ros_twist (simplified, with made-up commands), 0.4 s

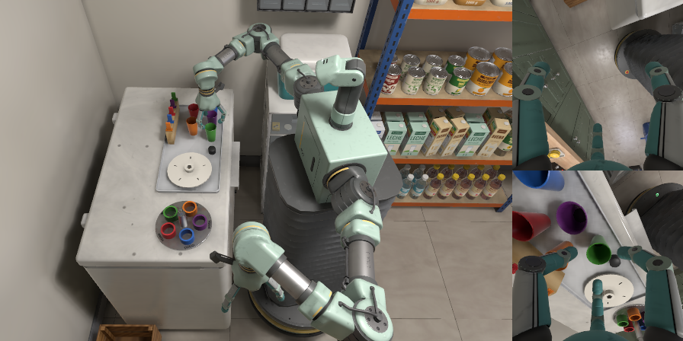R 366 -420 120, -1 0 -100, -25 97 0, 67, tips 0 -42 146, 36 20 146, -36 20 146. L 360 360 288, 0 0 -100, 0 -100 0, 142, tips 0 82 147, 71 -41 147, -71 -41 147. Base. Camera 456 731 1275, -15 -59 -79, -98 21 3

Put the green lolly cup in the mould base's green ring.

right_twist: {linear: {x: 0.000, y: 0.000, z: -0.037}, angular: {x: 0.00, y: 0.00, z: 0.00}}
right_gripper: {position: 0.068}
right_thumb: {thumb_x: 0.000, thumb_y: 0.000, thumb_z: 0.000}
right_index: {index_x: 0.000, index_y: 0.000, index_z: 0.000}
right_middle: {middle_x: 0.000, middle_y: 0.000, middle_z: 0.000}
left_twist: {linear: {x: 0.000, y: 0.000, z: 0.000}, angular: {x: 0.00, y: 0.00, z: 0.00}}
left_gripper: {position: 0.142}
left_thumb: {thumb_x: 0.000, thumb_y: 0.000, thumb_z: 0.000}
left_index: {index_x: 0.000, index_y: 0.000, index_z: 0.000}
left_middle: {middle_x: 0.000, middle_y: 0.000, middle_z: 0.000}
cmd_vel: {linear: {x: 0.000, y: 0.000}, angular: {z: 0.000}}
